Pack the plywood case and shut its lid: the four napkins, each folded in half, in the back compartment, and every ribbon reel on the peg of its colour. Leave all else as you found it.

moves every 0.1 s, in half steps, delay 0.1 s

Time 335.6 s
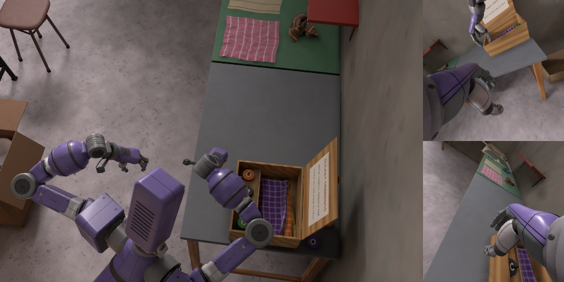C561 R495908448500600500539500592049t515515624i524579625m506579625r490540566e535873369 L416909443501600500402501479049t515486624i524421626m506421625r490460566e327881409

B498486526
B499492515
hold
hold
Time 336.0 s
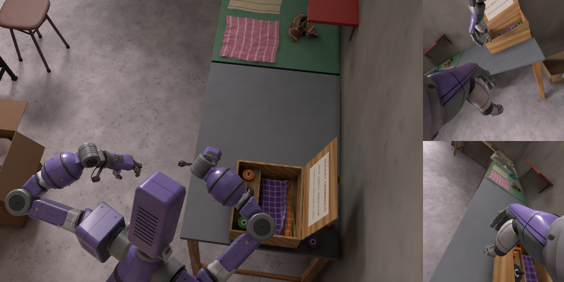C561 R490908449500600500532500595049t515515624i524579625m506579625r490540566e536873373 L411909437501600500404501471049t515486624i524421626m506421625r490460566e326881396

hold
hold
hold
R504500493t500496500i500504500m500504500
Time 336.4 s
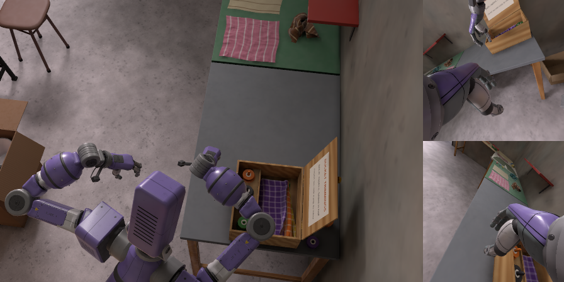C561 R490908449500600500532500595049t515515624i524579625m506579625r490540566e536873373 L411909437500600500404500471049t515486624i524421626m506421625r490460566e326881396

R510500485
R518500470
R527498457500498500500
R537498446
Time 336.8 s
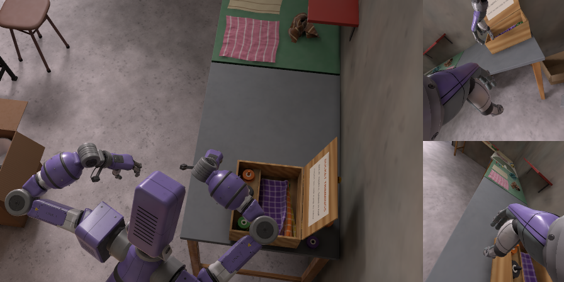C561 R493908445500600500532500595056t515511624i524582625m506582625r490540566e538873370 L411909437501600500404500471049t515486624i524421626m506421625r490460566e326881396

R544498436500498500500
R548498426e544502427
R552498421498498501500e543502417
R555498416498496501500e545508402
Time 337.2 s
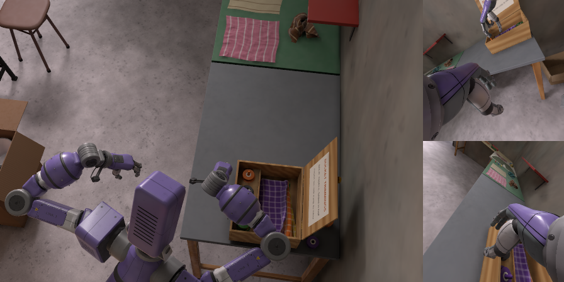C561 R502908431500600501530499595057t515511624i524583625m506582625r490540566e548874357 L411909437501600500404501471049t515486624i524421626m506421625r490460566e326881396

R558500413e539510395
R558500413498496501500
R562498412
R560498417500496500500
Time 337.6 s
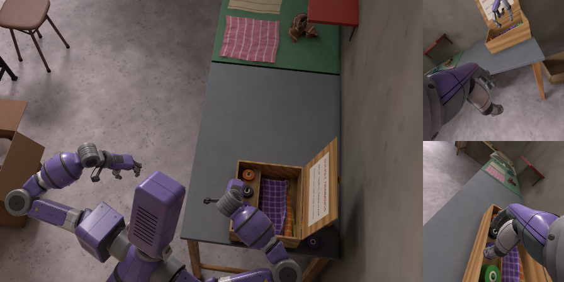C561 R515907412500600500527500596057t515511624i524583625m506582625r490540566e556877335 L411909437501600500404501471049t515486624i524421626m506421625r490460566e326881396

R558500419
R558500419498496501500
R560502419498496501500
R561504414498496501500
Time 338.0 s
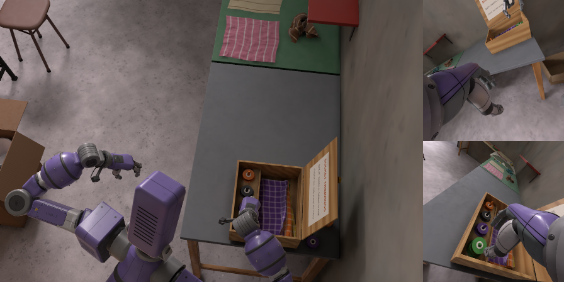C561 R527907395500600500525500597057t515511624i524583625m506582625r490540566e557881311 L411909437501600500404501471049t515486624i524421626m506421625r490460566e326881396

R564504409498494501500
R566506409500494500500
R567506413500494500500
R570508418498494499500
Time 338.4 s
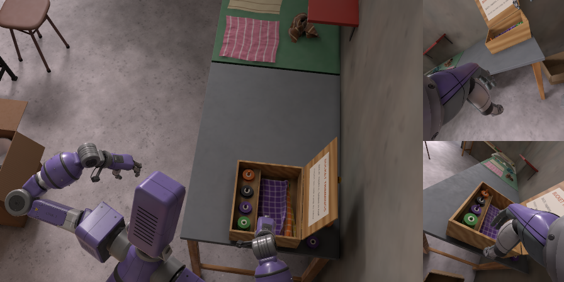C561 R541909376500600501521499598057t515511624i524583625m506582625r490540566e550884285 L411909437501600500404501471049t515486624i524421626m506421625r490460566e326881396

R572510424498494499500e453510430
R571512436500494500500e464514454
R573512448500494500500e475510472
R573516463498494501500
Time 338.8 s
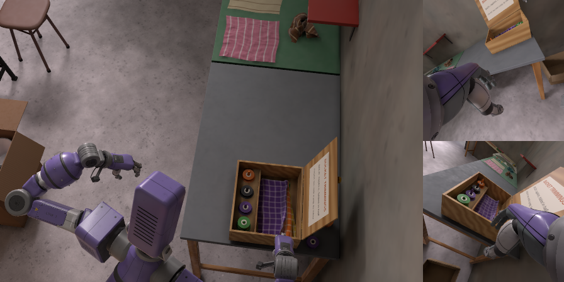C561 R556910361500600501517499599057t515511624i524583625m506582625r490540566e540886269 L411909437501600500404501471049t515486624i524421626m506421625r490460566e326881396

R575522470498494499500
R574528475499492498500
R573532477500492500500
R566532483500494500500
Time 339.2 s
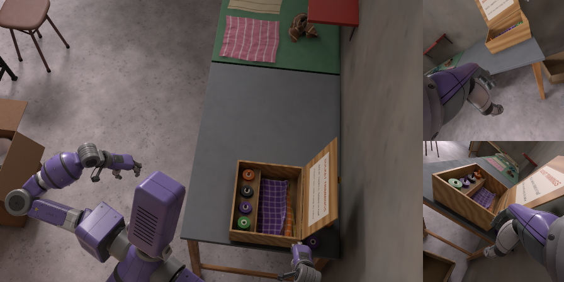C561 R572916355500600500512500599057t515511624i524583625m506582625r490540566e538887268 L411909437501600500404501471049t515486624i524421626m506421625r490460566e326881396

R559532489499494498500
R554530499499494498500
R548526509499494498500
R544524525
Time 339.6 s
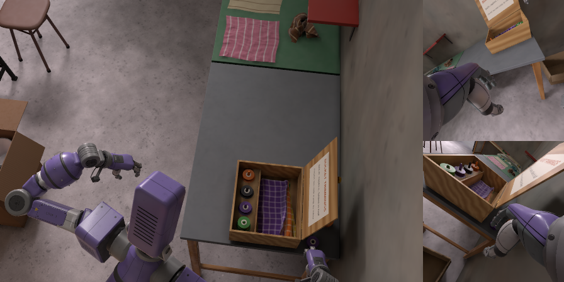C561 R584922354500600500507500600057t515511624i524583625m506582625r490540566e541886271 L411909437501600500404501471049t515486624i524421626m506421625r490460566e326881396

R541522534500496500500
R532520539500496500500
R524518539
R515518539499498498500
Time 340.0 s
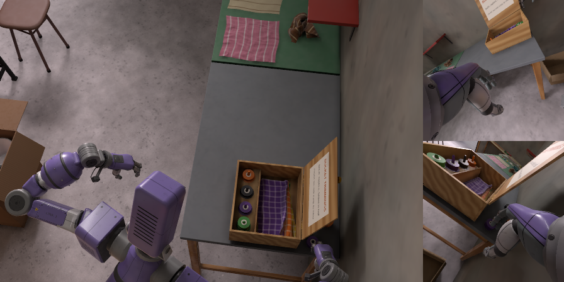C561 R592927361499600500504500600057t515511624i524583625m506582625r490540566e547887280 L411909437500600500404500471049t515486624i524421626m506421625r490460566e326881396

R509518539
R507516538
R506514536
R504512528
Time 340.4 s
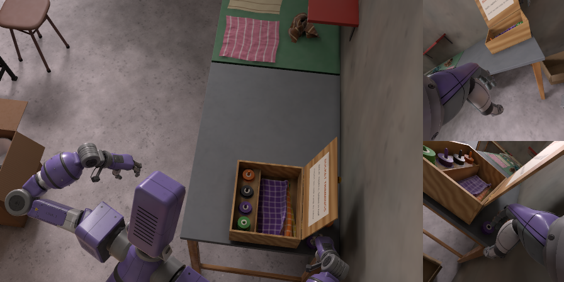C561 R594930369500600500503500600057t515511624i524583625m506582625r490540566e551887287 L411909437500600500404500471049t515486624i524421626m506421625r490460566e326881396

R502508520
R501502510
hold
hold
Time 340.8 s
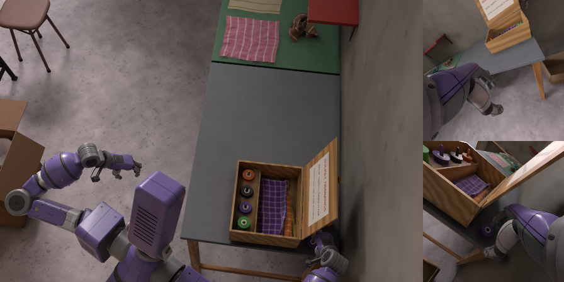C561 R594932373500600500503500600057t515511624i524583625m506582625r490540566e552888290 L411909437500600500404500471049t515486624i524421626m506421625r490460566e326881396

R500500500
R501502502
R500504506
R500506515
R500510523
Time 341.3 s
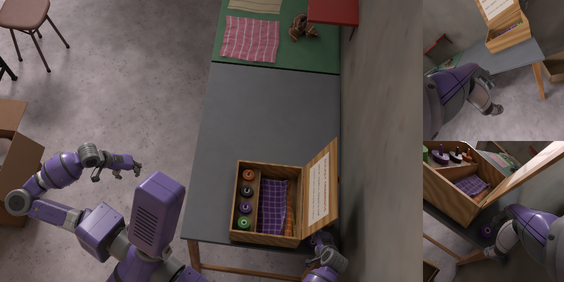C561 R594932374500600500503500600057t515511624i524583625m506582625r490540566e552888290 L411909437501600500404500471049t515486624i524421626m506421625r490460566e326881396

R500514531
R501518533
R500520529
R498522523
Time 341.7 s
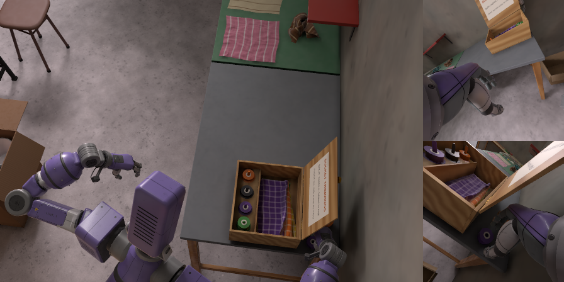C561 R594935380500600500503500600057t515511624i524583625m506582625r490540566e554889295 L411909437500600500404500471049t515486624i524421626m506421625r490460566e326881396

R499524519
R500526515502500499500e506500513
R501528510
R502522506
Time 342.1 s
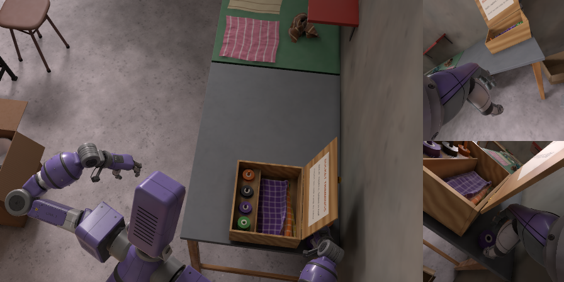C561 R594940384500600500503500600057t515511624i524583625m506582625r490540566e555890298 L411909437500600500404500471049t515486624i524421626m506421625r490460566e326881396

R501522502
R500520500
R498518501
R498514501
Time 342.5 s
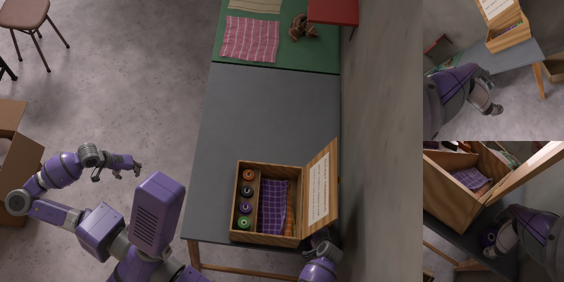C561 R594945384500600500503500600057t515511624i524583625m506582625r490540566e555890299 L411909437501600500404500471049t515486624i524421626m506421625r490460566e326881396

R500510500
hold
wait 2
Rt500506500i500495500m500495500
hold
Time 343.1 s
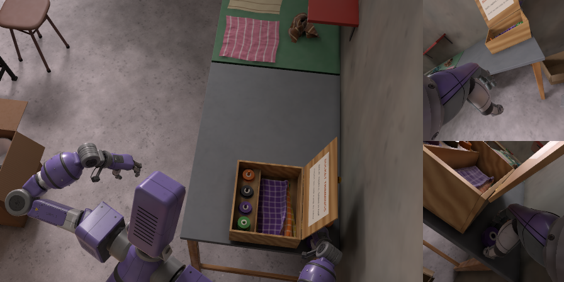C561 R594947384500600500503500600057t515511624i524583625m506582625r490540566e555891299 L411909437501600500404500471049t515486624i524421626m506421625r490460566e326881396

Ri500495500m500495500
Rt500504500i500495500m500495500
Rt500504500i500495500m500495500
Rt500504500i500495500m500495500
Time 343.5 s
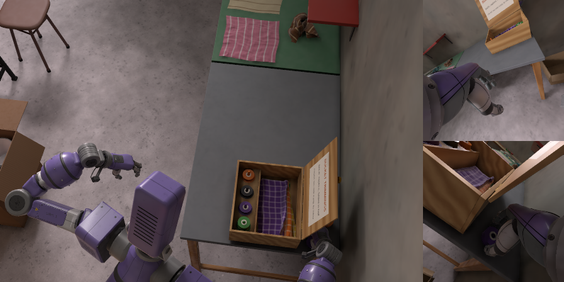C561 R594947384500600500503500600045t515517624i524577625m506577625r490540566e555891299 L411909437501600500404500471049t515486624i524421626m506421625r490460566e326881396

Rt500501500i500499500m500499500
Rt501507499i499498500m500498499r500500499
Rt501513498i499496499m500495498r500500497
Rt501516497i499494499m500493498
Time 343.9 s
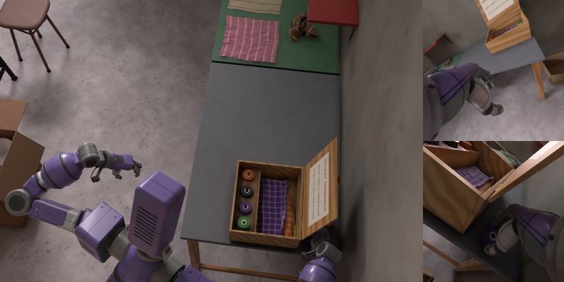C561 R594947384500600500503500600043t515517625i524575626m506575626r490540566e555891299 L411909437501600500404500471049t515486624i524421626m506421625r490460566e326881396

Rt501514498i499493499r500500497
Rt501515498i499492499m500492498r500500497
hold
Rr500500497
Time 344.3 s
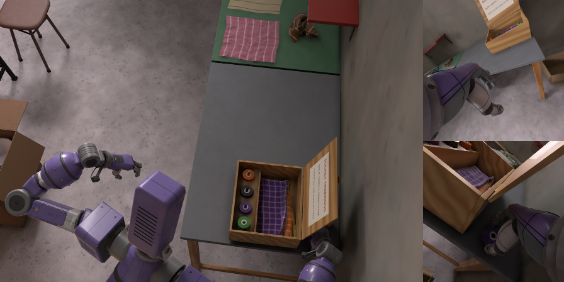C561 R594947384500600500503500600041t515519624i524574625m506574625r490540562e555891299 L411909437501600500404500471049t515486624i524421626m506421625r490460566e326881396

hold
Rt501515497r500501497
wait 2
R500494500t500515497r500501498
R499488498
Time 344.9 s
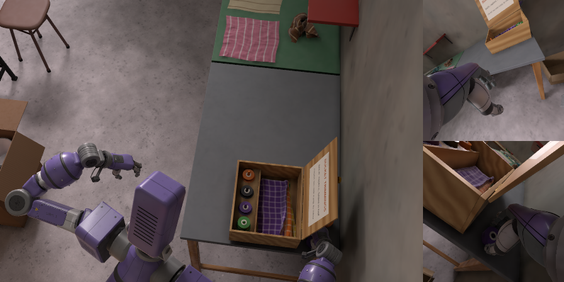C561 R594946384500600500503500600041t515519624i524574626m506574625r490541558e555891299 L411909437501600500404500471049t515486624i524421626m506421625r490460566e326881396

R501482496
R500478494
R499474484
R500470469
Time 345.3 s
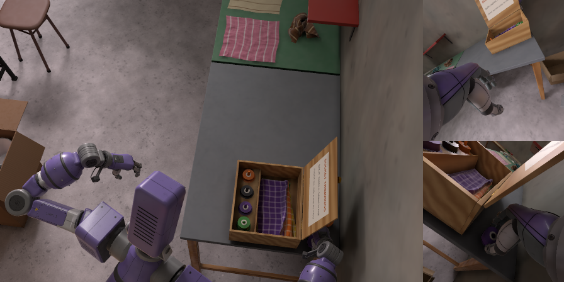C561 R594942383500600500503500600041t514519624i524574626m506574625r490542556e555890298 L411909437500600500404500471049t515486624i524421626m506421625r490460566e326881396

R499464452499502502500
R496460441
R494458435500500500500
R492458436
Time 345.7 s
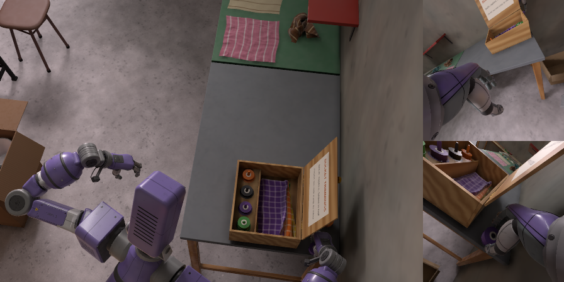C561 R594935373500600500504500600041t514519624i524574626m506574625r490542556e553888291 L411909437501600500404500471049t515486624i524421626m506421625r490460566e326881396

R486462442
R478462446499502502500
R469464450499506502500
R462464455500506500500
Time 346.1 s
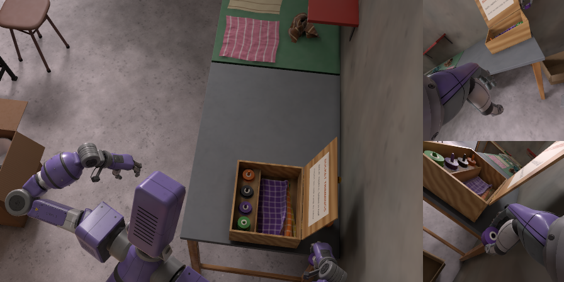C561 R590926360500600500505500600041t514519624i524574626m506574625r490542556e547887280 L411909437501600500404500471049t515486624i524421626m506421625r490460566e326881396

R457464464500508500500
R455466480500508500500
R449468496498510501500
R444466508499512502500e489506484
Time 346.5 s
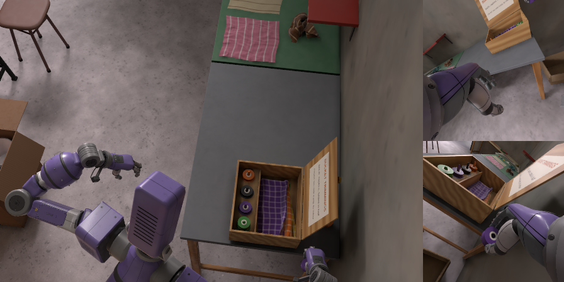C561 R581919354500600500511500599041t514519624i524574626m506574625r490542556e541886271 L411909437500600500404500471049t515486624i524421626m506421625r490460566e326881396

R438466517501512502500
R434468523500514500500
R433476527500514500500
R434482531501516502500
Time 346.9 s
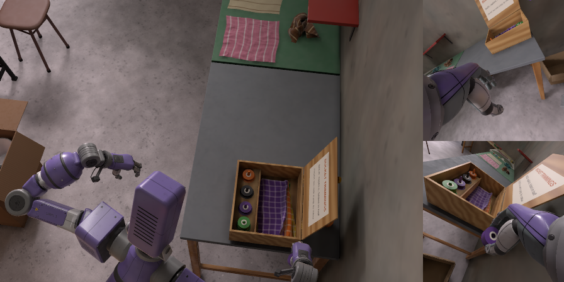C561 R568912358500600500521500598041t514519624i524574626m506574625r490542556e539886268 L411909437500600500404500471049t515486624i524421626m506421625r490460566e326881396

R438490538501516502500
R442494545500516500500
R446496559500518500500
R445498572501518502500
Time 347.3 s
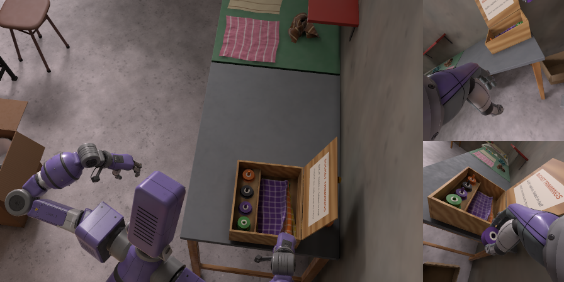C561 R555910366500600500532500595041t514519624i524574626m506574625r490542556e541885271 L411909437500600500404500471049t515486624i524421626m506421625r490460566e326881396

R446498582501518502500
R448498588500520500500
R453498590500520500500e550488617
R453498592502520499500e539482622
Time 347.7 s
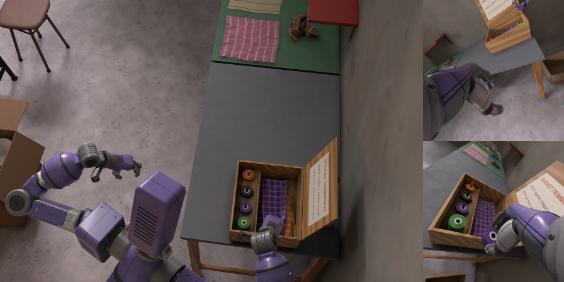C561 R543910383500600499545501589041t514519624i524574626m506574625r490542556e552884289 L411909437500600500404500471049t515486624i524421626m506421625r490460566e326881396

R458498587502518499500e526482620
R462500577500516500500e515488612
R467500568500516500500e507488598
R472500556502514499500
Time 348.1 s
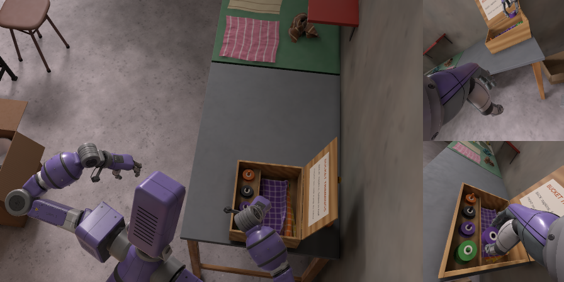C561 R535909401500600499556501583041t514519624i524574626m506574625r490542556e558881315 L411909437500600500404500471049t515486624i524421626m506421625r490460566e326881396

R477502542502512499500
R479504535500510500500
R481508528500510500500
R484512525500510500500
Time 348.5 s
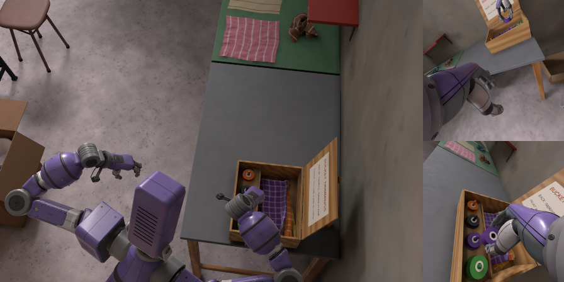C561 R530910410500600500563500578041t514519624i524574626m506574625r490542556e557880329 L411909437500600500404500471049t515486624i524421626m506421625r490460566e326881396

R486514518500508500500
R491514513
R495516505
R499518502
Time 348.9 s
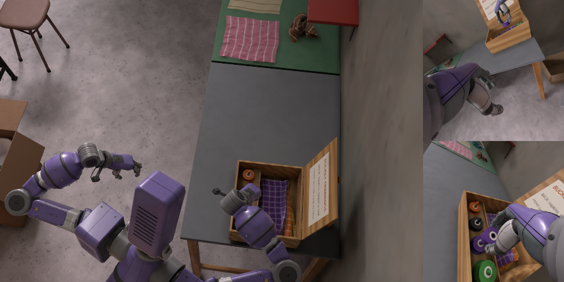C561 R527913413500600500567500574041t514519624i524574626m506574625r490542556e556880336 L411909437500600500404500471049t515486624i524421626m506421625r490460566e326881396

R500516500
R500512500
hold
R500502500
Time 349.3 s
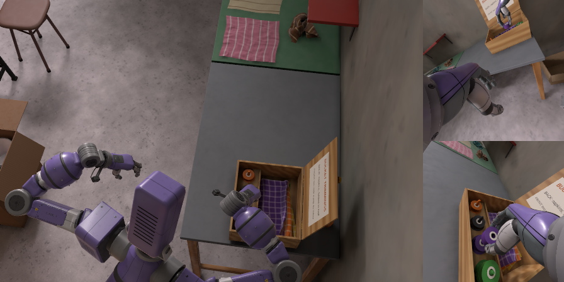C561 R527916414500600500567500575041t514519624i524574626m506574625r490542556e556882336 L411909437501600500404500471049t515486624i524421626m506421625r490460566e326881396

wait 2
R500504500
R500508500500502500500
R499510498
R499512498
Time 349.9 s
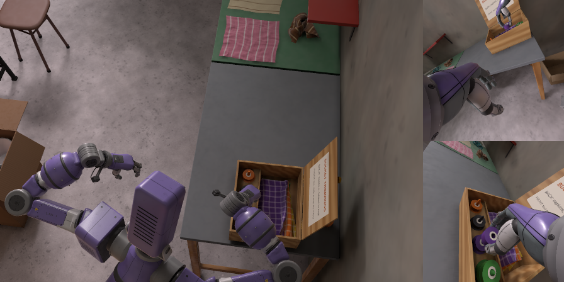C561 R527917414500600500567500574041t514519624i524574626m506574625r490542556e556882336 L411909437501600500404500471049t515486624i524421626m506421625r490460566e326881396

R502512499
R500512500
R500512500
R500512500
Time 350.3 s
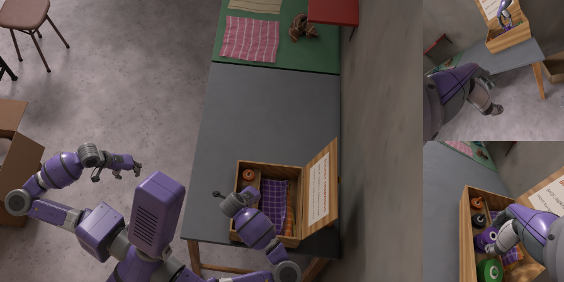C561 R527919413500600500567500574041t514519624i524574626m506574625r490542556e556884336 L411909437501600500404500471049t515486624i524421626m506421625r490460566e326881396

R500512500
R500512500t502515497i500492498r500501499
R500512500e503500495
R500512500
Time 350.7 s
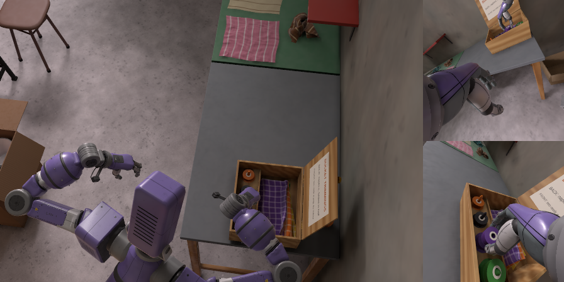C561 R527922413500600500567500574041t514519624i524574625m506574625r490542556e557885336 L411909437501600500404500471049t515486624i524421626m506421625r490460566e326881396

R500510500
R500512500
R500512500
R500508500
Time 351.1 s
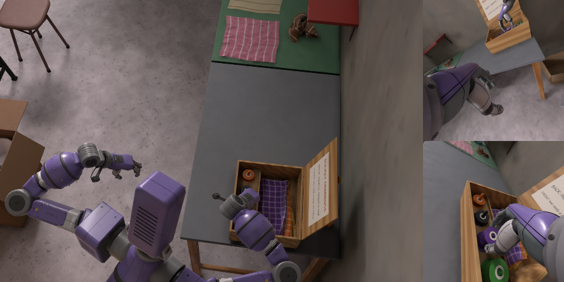C561 R527924413500600500567500574041t515518624i525574625m506574625r490543555e557886335 L411909437501600500404500471049t515486624i524421626m506421625r490460566e326881396

R500504500
hold
hold
Rt501514498m500493499
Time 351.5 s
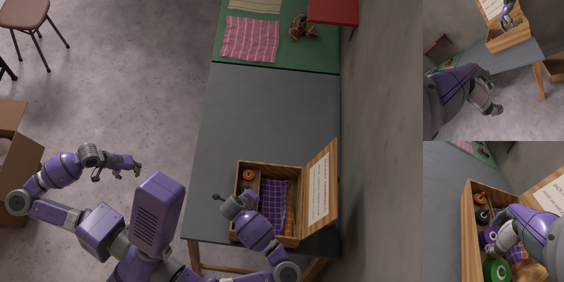C561 R527926413500600500567500574041t515518624i525574625m506574625r490543555e557886335 L411909437501600500404500471049t515486624i524421626m506421625r490460566e326881396

Rt500507499i499497499m500497499
Rt500499500i500501500m500501500
hold
Rt500499500i500502500m500502500
Rt500498500i500502500m500502500
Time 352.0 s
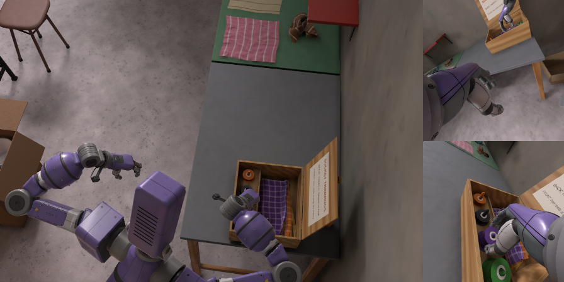C561 R527926413500600500567500574044t515517624i525575625m506576625r490543555e557886335 L411909437501600500404500471049t515486624i524421626m506421625r490460566e326881396

Rt500497500i500503500m500503500
hold
Rt500499500r500498504
Rr500497506
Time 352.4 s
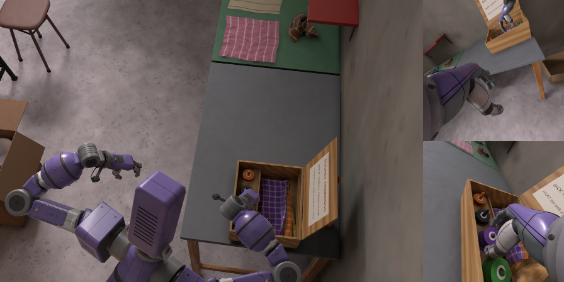C561 R527926413500600500567500574049t515514624i525578625m506578625r490543555e557886335 L411909437501600500404500471049t515486624i524421626m506421625r490460566e326881396

Ri499500500r500498508
hold
Rr500500504
Rr500500503
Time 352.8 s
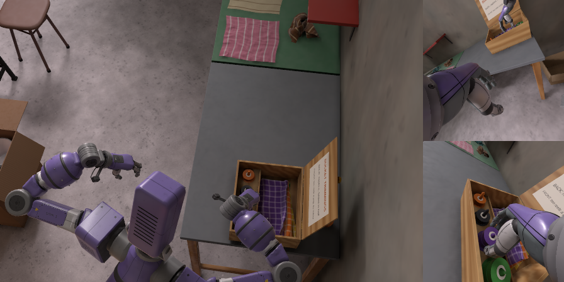C561 R527926413500600500567500574050t515514624i524578625m506579626r490541563e557886335 L411909437501600500404500471049t515486624i524421626m506421625r490460566e326881396

hold
hold
R500494500
R500486500
R500474500
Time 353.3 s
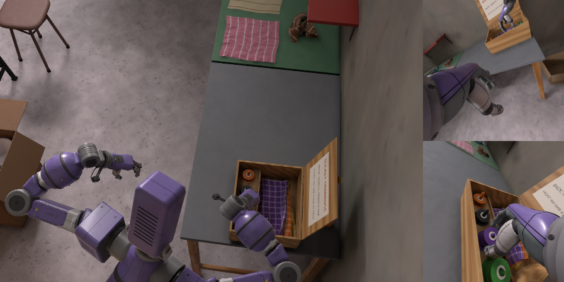C561 R527925413500600500567500574049t515514624i524578625m506579626r490541566e557886335 L411909437500600500404500471049t515486624i524421626m506421625r490460566e326881396

R500462500
R500456500
R500460500
R503466495500496500500
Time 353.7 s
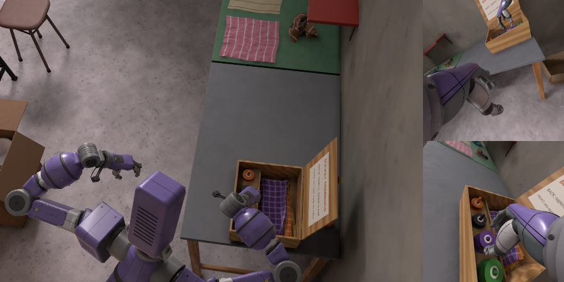C561 R527918413500600500567500574049t515514624i524578625m506579625r490541566e556883336 L411909437501600500404500471049t515486624i524421626m506421625r490460566e326881396

R508472485499492498500
R516476468499488498500e506488455
R522480454497484497500e507492438
R528484444496480495500e505494424
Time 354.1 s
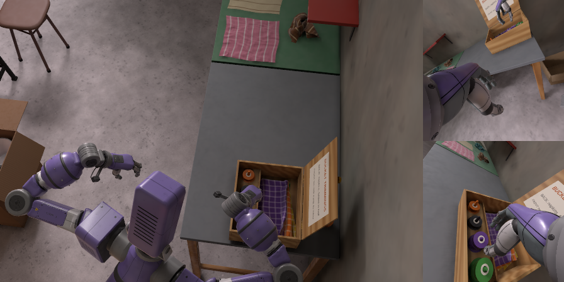C561 R529912410501600500563500577049t515514624i524578625m506579626r490541566e557880331 L411909437501600500404501471049t515486624i524421626m506421625r490460566e326881396

R531490439496478495500
R534494436496478495500
R537498431496480495500
R539502425496480495500
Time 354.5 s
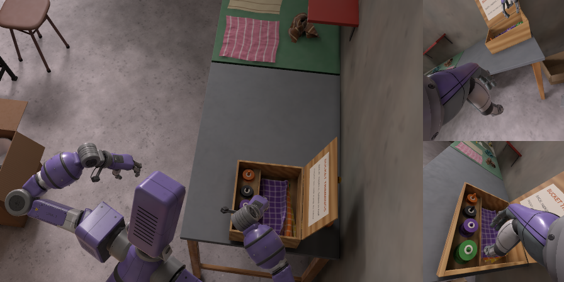C561 R536909398505600498551499586049t515514624i524578625m506579625r490541566e558880314 L411909437501600500404501471049t515486624i524421626m506421625r490460566e326881396

R542504420496480495500
R545504417496480495500
R548504414496480493500
R549506417496480493500
